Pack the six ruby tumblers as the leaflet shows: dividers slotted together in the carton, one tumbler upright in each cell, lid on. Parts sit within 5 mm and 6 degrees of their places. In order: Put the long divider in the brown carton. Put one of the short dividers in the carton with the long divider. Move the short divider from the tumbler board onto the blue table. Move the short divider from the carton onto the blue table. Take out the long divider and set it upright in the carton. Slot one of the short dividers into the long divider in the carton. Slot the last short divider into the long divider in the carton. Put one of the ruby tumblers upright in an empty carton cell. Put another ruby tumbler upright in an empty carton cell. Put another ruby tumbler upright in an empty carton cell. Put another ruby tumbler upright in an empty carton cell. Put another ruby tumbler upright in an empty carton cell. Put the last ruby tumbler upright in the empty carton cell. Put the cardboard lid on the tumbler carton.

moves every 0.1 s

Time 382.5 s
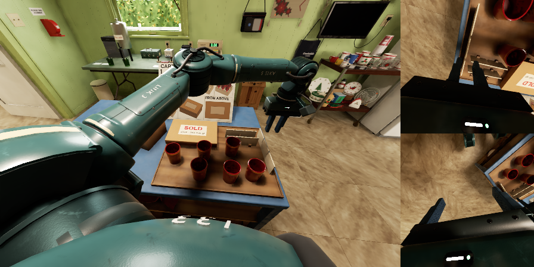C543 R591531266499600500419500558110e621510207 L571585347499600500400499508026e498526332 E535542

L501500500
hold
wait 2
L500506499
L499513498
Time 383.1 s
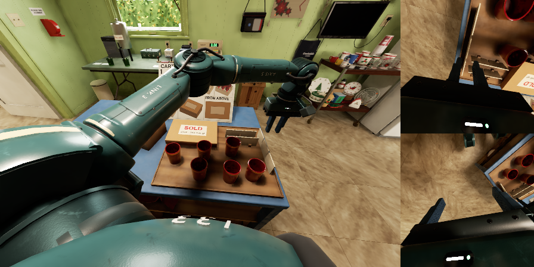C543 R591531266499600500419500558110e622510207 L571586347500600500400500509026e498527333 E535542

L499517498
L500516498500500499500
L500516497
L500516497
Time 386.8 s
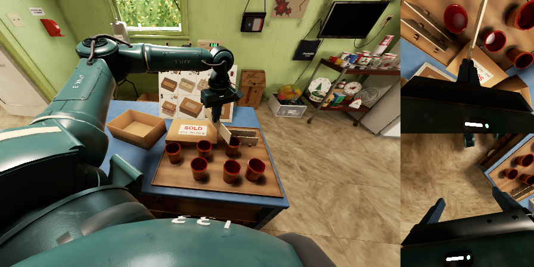C543 R591531266499600500419500558110e622510207 L517580358501600501407501462002e443522342 E535542

L446500512500486500500
L446500512500487501500
L447500511500487501500e458507483
L447500512500486501500e460508481
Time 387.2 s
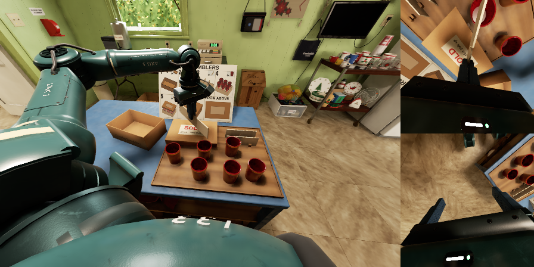C543 R591531266499600500419500558110e622510207 L491580363501600501419501442002e423526336 E535542

L447500512500486500500e464510480
L446500512499487500500
L447500512500487500500
L447500512500486501500
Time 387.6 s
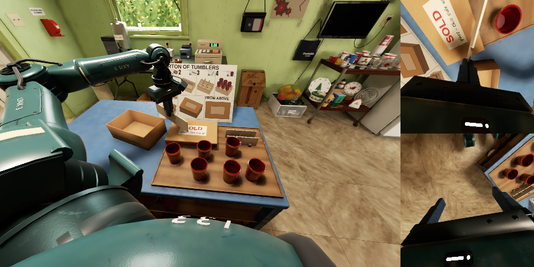C543 R592531266499600500419500558110e622510207 L467581369501600500432501426002e407532327 E535542

L447500512500486501500
L447500512500487500500
L446500512500487500500
L447500512500487501500
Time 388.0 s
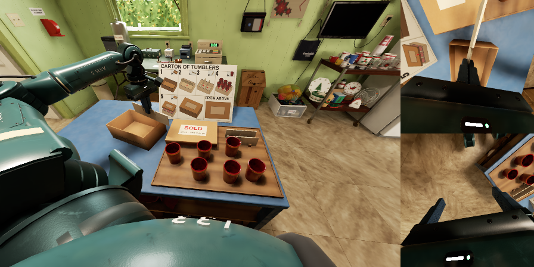C543 R591531266499600500419500558110e622510207 L447581374501600500446501416002e398538318 E535542

L449503511500488501500
L453507510500490501500
L464510508500493500500
L477511506
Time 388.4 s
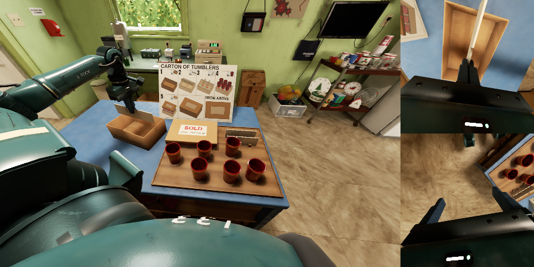C543 R592531266499600500419500558110e622510207 L426584378501600500460500408002e393541312 E535542

L489507503
L497502501500500501500
L500500500
hold
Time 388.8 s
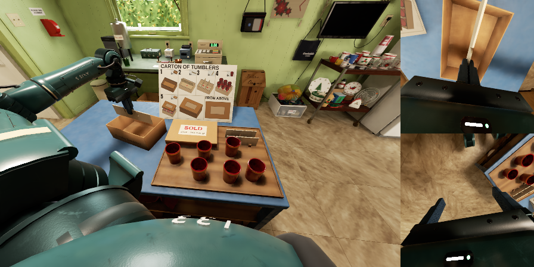C543 R591531266499600500419500558110e622510207 L424585379500600500460500408002e393541312 E535542

hold
L500504500501500502500
L501508499501501504500
L501509499
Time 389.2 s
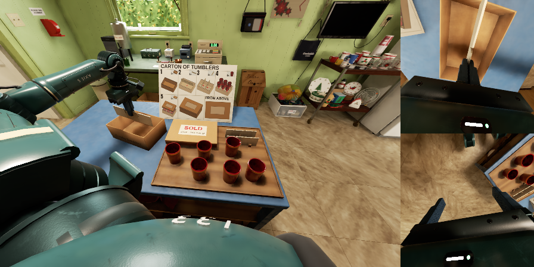C543 R591531266499600500419500558110e622510207 L424587379497600501460500409002e393541311 E535542

L502507500
L502506499
L503505499500500499500
L502506499499500498500
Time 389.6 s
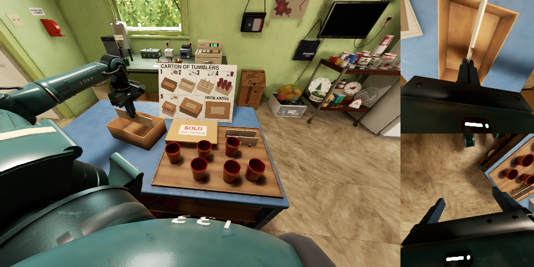C543 R591531266499600500419500558110e622510207 L425590378498600501459500409002e393541311 E535542

L500508500499500497500
L500513500499500498500
L499519500
L499523501
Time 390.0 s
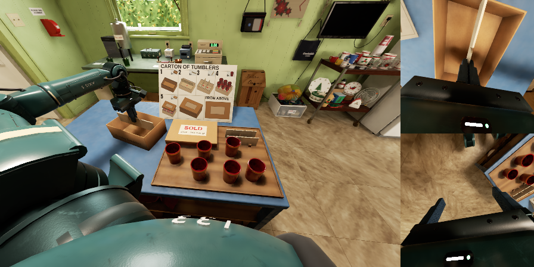C543 R591531266499600500419500558110e622510207 L425597378500600499460499409002e393541311 E535542

L500525501
L500525500500500499500
L500523500
L500517500
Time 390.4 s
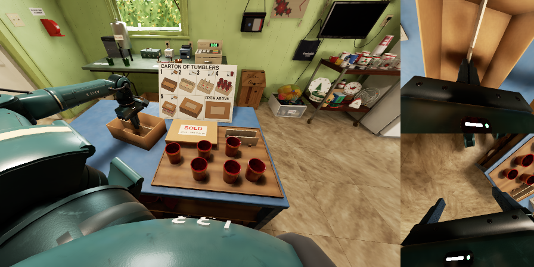C543 R591531266499600500419500558110e622510207 L425607378500600499460499409002e393541312 E535542

L500511500
L500505500
hold
hold
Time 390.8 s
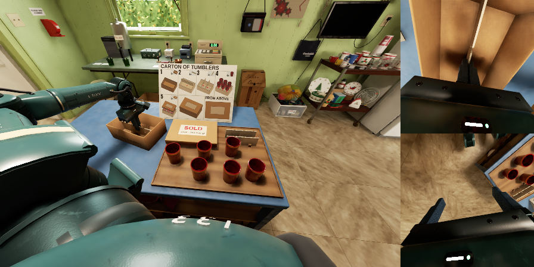C543 R591531266499600500419500558110e622510207 L425609379500600500460500409002e393541312 E535542

L500501500500500500514
L500501500500500500511
hold
hold
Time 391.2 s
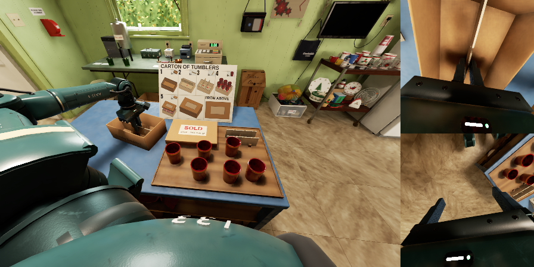C543 R592531266499600500419500558110e622510207 L425609378500600500460500409013e393541312 E535542

L500493500
L500480500
L500467500
L500459500
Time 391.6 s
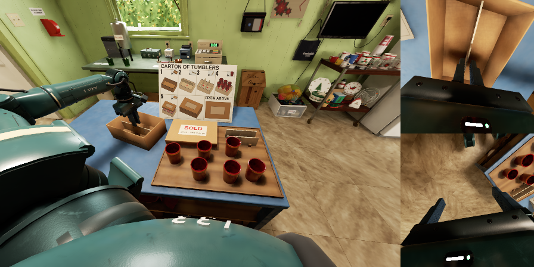C543 R592531266499600500419500558110e622510207 L425599379500600500460500409013e393541311 E535542

L509461499
L525470498499498500500
L540482497499497500500
L549492497500496500500
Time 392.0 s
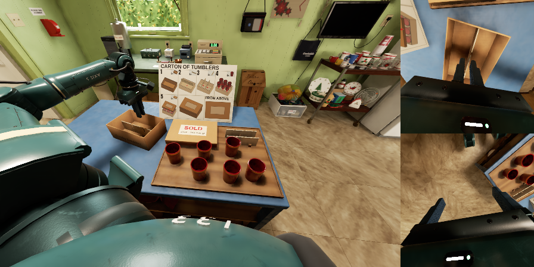C543 R591531266499600500419500558110e622510207 L438587377500600500462500407013e395539315 E535542

L553499496500496500513
L554501496500496500500
L555500496500496500500
L555500496500495500500e527488524
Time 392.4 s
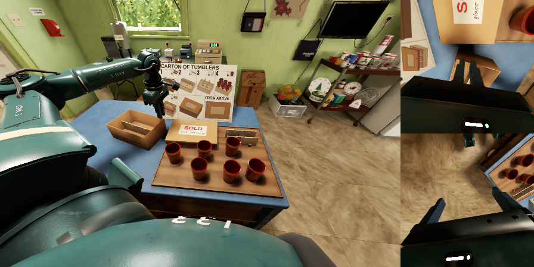C543 R591531266499600500419500558110e622510207 L458587376500600500468500405013e404536325 E535542

L555500496500495499500
L554499496500496499500
L554501496499496500500
L554500497500496500500
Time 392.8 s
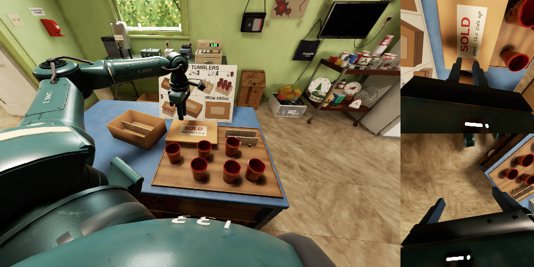C543 R591531266499600500419500558110e622510207 L485587374499600499475499403026e419532335 E535542

L555500496500496499500
L554500496500496499500e542490516
L554500496500496500500e545491514
L554499496501496500500
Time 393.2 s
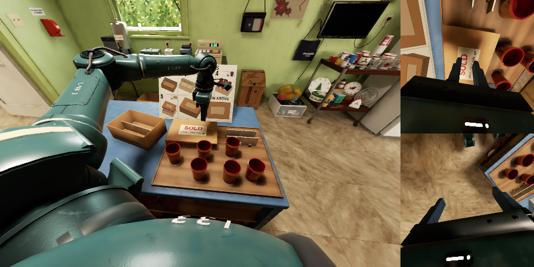C543 R591531266499600500419500558110e622510207 L509587372499600499481499402026e438528342 E535542

L555500496500496499500
L554500496500496499500
L553502496500496500500
L551505496500496500500
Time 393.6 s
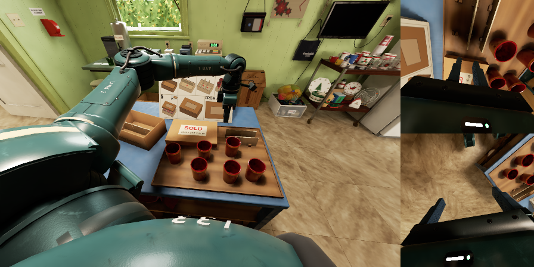C543 R591531266499600500419500558110e622510207 L533588370499600499487499401026e460528344 E535542

L544507497
L531508498501499499500
L517506499
L507503500
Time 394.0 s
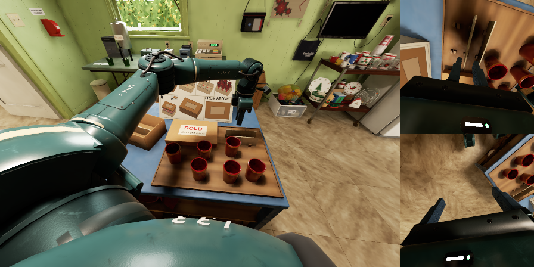C543 R591531266499600500419500558110e622510207 L544591369500600500489500401026e474530343 E535542

hold
hold
hold
hold
L500512501500499500500
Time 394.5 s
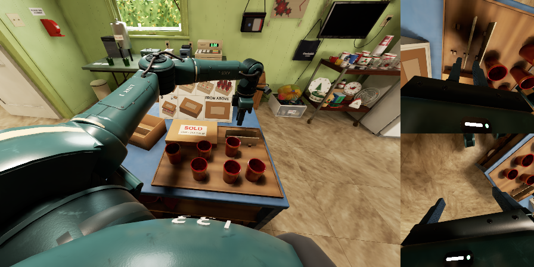C543 R591531266499600500419500558110e622510207 L545591369500600500489500401026e474531343 E535542

L499524501
L499529500
L500527500
L500524500
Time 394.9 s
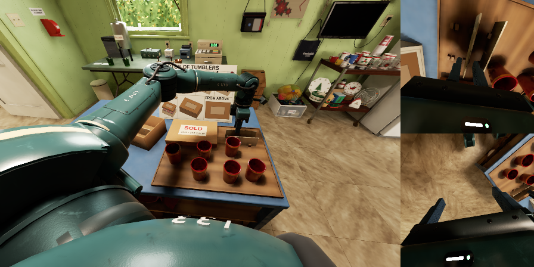C543 R591531266499600500419500558110e622510207 L544603369500600500490500400026e475536343 E535542

L499520500
L500511500
L500504500
hold
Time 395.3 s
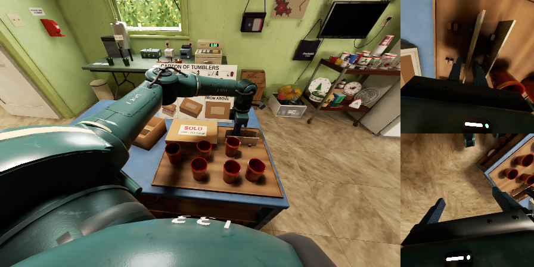C543 R591531266499600500419500558110e622510207 L544608369500600500490500401026e475539343 E535542

L500500500501500500474
hold
hold
hold
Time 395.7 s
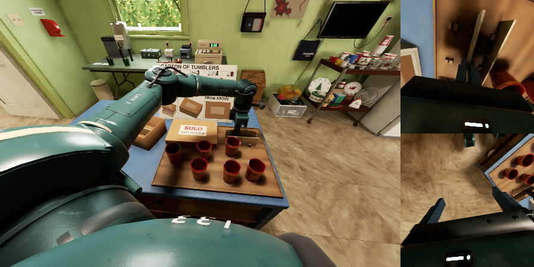C543 R591531266499600500419500558110e622510207 L544608369500600501490501401003e475539343 E535542

hold
hold
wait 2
L500486501
L500471501e499483500
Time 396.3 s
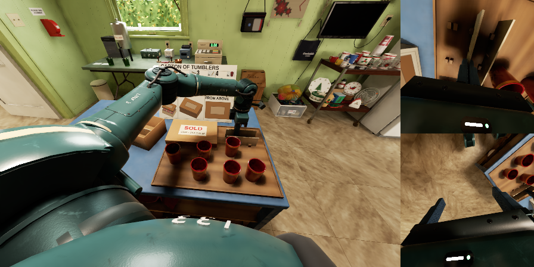C543 R591531266499600500419500558110e622510207 L544605369500600500490500401002e475538343 E535542

L500460501e498477499
L498457500
L490459500499497501500
L479464501499494501500
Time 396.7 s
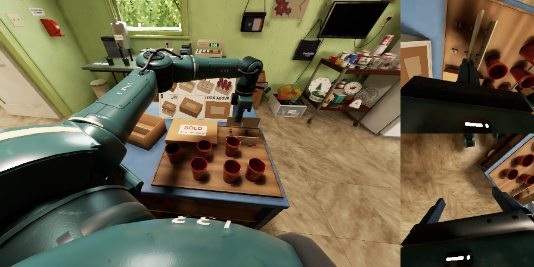C543 R591531266499600500419500558110e621510207 L542587369500600501492501400002e472528343 E535542

L464478501500490500500
L451491502500486500500
L445499503499484500500
L444500503499483500500
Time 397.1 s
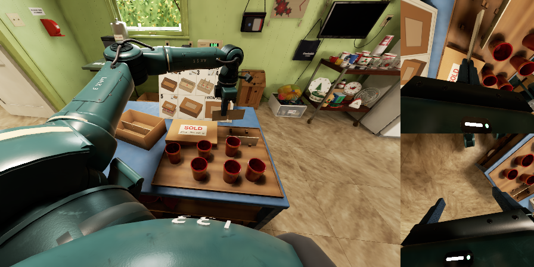C543 R592531266499600500419500558110e622510207 L526581370500600501508501400002e453525344 E535542

L444500503500484501500
L444500503500484501500
L445500503500484500500
L445500503499484500500e456504484
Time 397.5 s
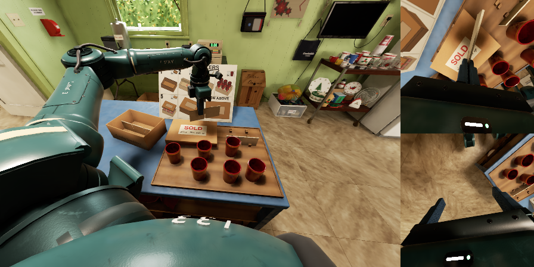C543 R592531266499600500419500558110e621510207 L499581372500600501535501406002e431527340 E535542

L445500502499484501500e459505482
L445500502500484501500e461508480
L445500503500484500500e462509477
L445500503500484500500e466512477
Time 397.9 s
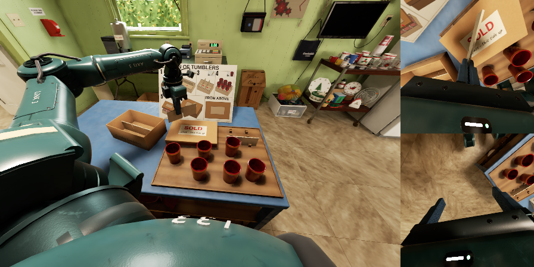C543 R591531266499600500419500558110e622510207 L478581373500600500554500416002e413530331 E535542

L445500503500484500500
L444500503500484501500
L444499503500484501500
L445499503500484500500
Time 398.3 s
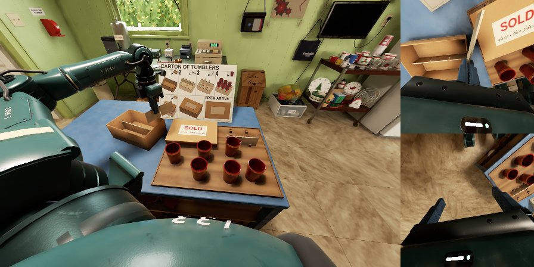C543 R591531266499600500419500558110e622510207 L453581374500600500573500432002e400537320 E535542

L445500503500484500500
L445501503500484501500
L447504503500486501500
L451507503500488501500
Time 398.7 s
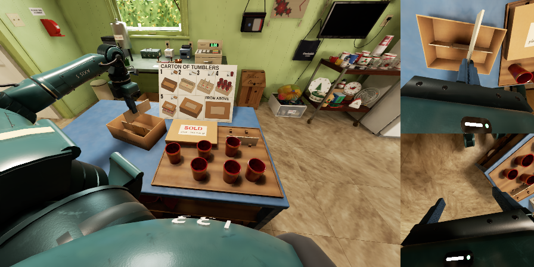C543 R591531266499600500419500558110e622510207 L429582376500600500587500451002e392541311 E535542

L462510502500492500500e494509488
L476510501500496500500
L489506500
L496502500
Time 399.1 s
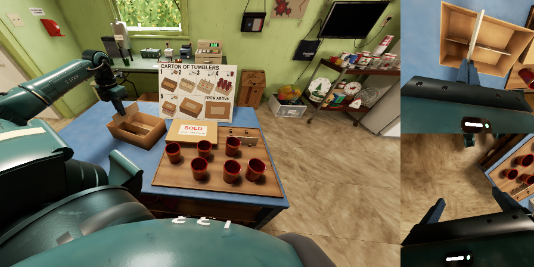C543 R592531266499600500419500558110e622510207 L415586376500600500592500461002e390544307 E535542

hold
hold
hold
L500503500497500501500
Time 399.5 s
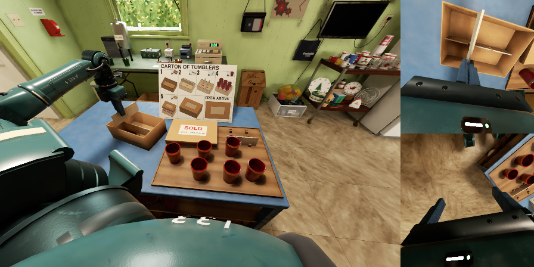C543 R591531266499600500419500558110e622510207 L415586377500600499592500460002e390544307 E535542

L500506500495501503500
L501507501496501502500
L501507501
L501506502
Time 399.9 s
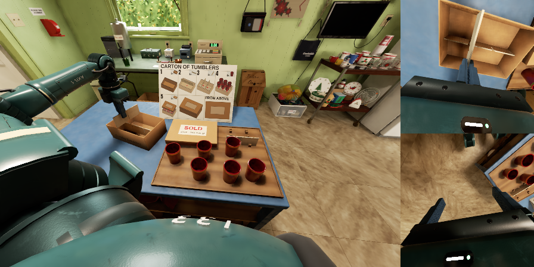C543 R591531266499600500419500558110e622510207 L415589377497600495592500460002e392542309 E535542

L501505503501500500500
L501506502503500499500
L500507500505500498500
L499511499
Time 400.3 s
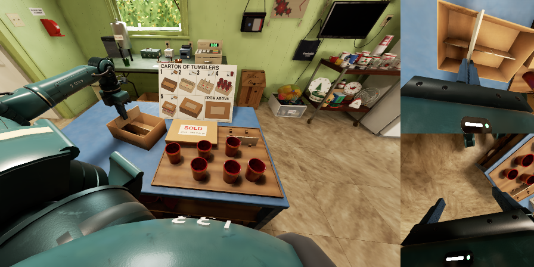C543 R591531266499600500419500558110e622510207 L415592377499600499592501460002e391543308 E535542

L499515499
L500515500
L500513500
L500513500
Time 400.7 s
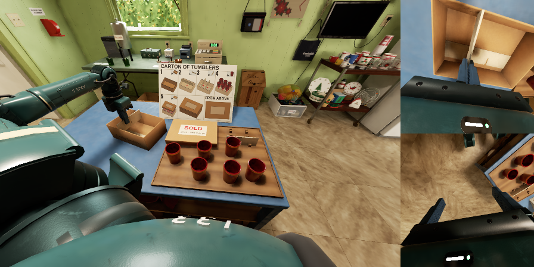C543 R591531266499600500419500558110e622510207 L415598377499600499592501460002e390543307 E535542

L500513500
L501513500
L501513500
L500514500
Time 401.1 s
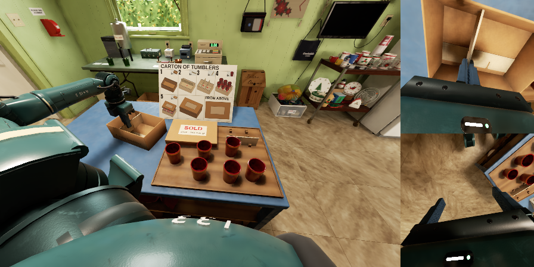C543 R591531266499600500419500558110e622510207 L415603377499600499592501460002e390543307 E535542

L500514500
L500513500
L500511500
hold
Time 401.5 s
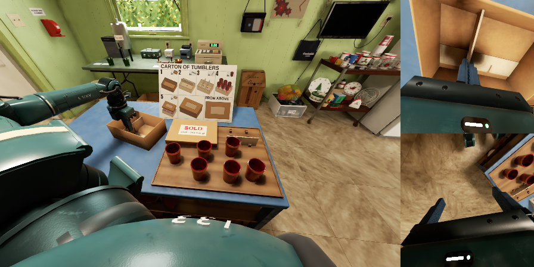C542 R591531266499600500419500558110e621510207 L415608378499600500592501460002e390543308 E535542

hold
L499505500500500499500
hold
hold
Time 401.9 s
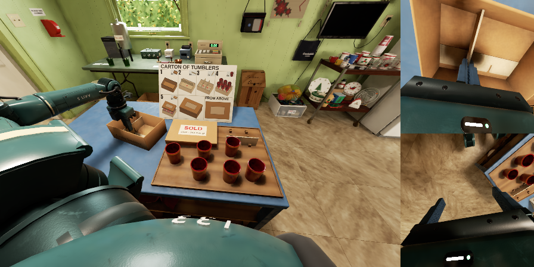C542 R591531266499600500419500558110e621510207 L415608378500600500592500460002e390543308 E535542

L500501501
hold
hold
hold
L500500500
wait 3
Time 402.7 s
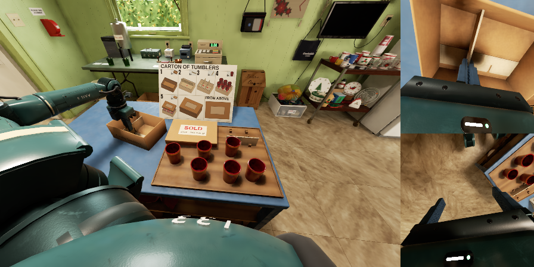C543 R591531266499600500419500558110e622510207 L415608377500600500592500460002e390543307 E535542

L500500500500500500514
L500500500500500500511
hold
hold
hold
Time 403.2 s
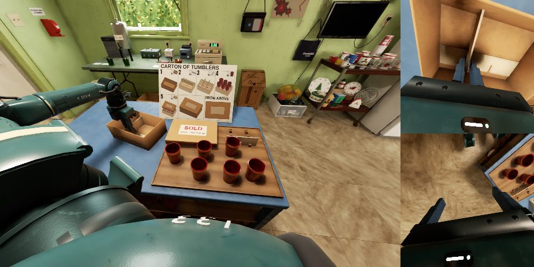C543 R591531266499600500419500558110e622510207 L415608377500600500592500460013e390543307 E535542

L500493500
L499482499
L499471499
L500462500
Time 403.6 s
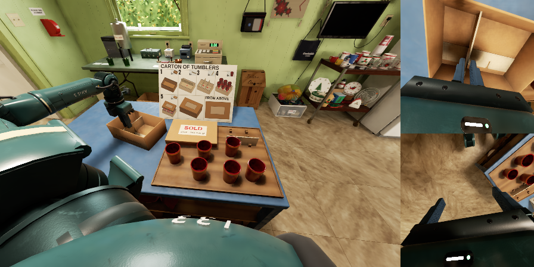C543 R591531266499600500419500558110e622510207 L415603377500600500592500460013e390543306 E535542

L511463499499503501500
L526472496499507501500
L540483494500511500500
L548493493500513500513
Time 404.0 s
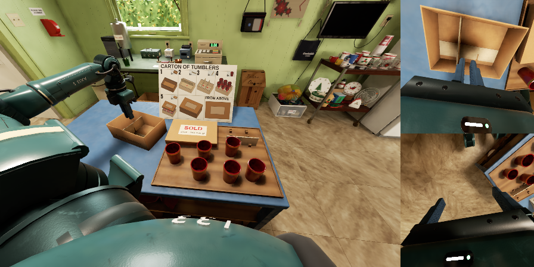C543 R591531266499600500419500558110e622510207 L425588376499600500587501451013e391542309 E535542

L552499493499514500500
L554501493499514500500
L553501492500514499500
L553500492500514499500
